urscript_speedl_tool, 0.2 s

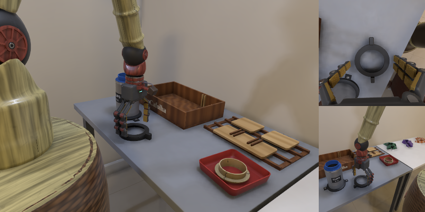R -76 424 813, 0 100 -1, -54 -1 -84, 132. Camera 448, 2 38 93, 100 -4 0

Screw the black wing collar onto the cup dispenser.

speedl(in_tool([-0.001, 0.003, 0.044, 0.02, -0.02, 0.00]), a=5)
rq_move(77)
